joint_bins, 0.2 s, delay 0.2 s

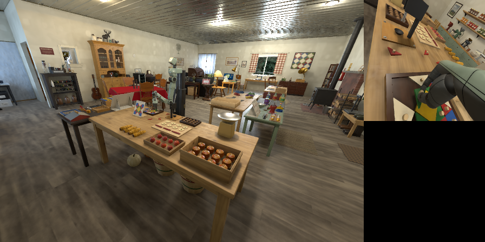R joints 19 4 125 35 -107 -47, 492 -17 69, 1 -1 -100, 70 71 0, 0, tips 20 42 148, 22 69 150, 8 53 80, -14 50 72. Torso joints 598. Base. Camera 2026 1592 756, -76 -53 -38, -58 81 3

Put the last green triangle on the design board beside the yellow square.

127 125 126 126 133 125 0 128 128 128 128 128 128 128 128 128 128 128 128 128 128 128 128
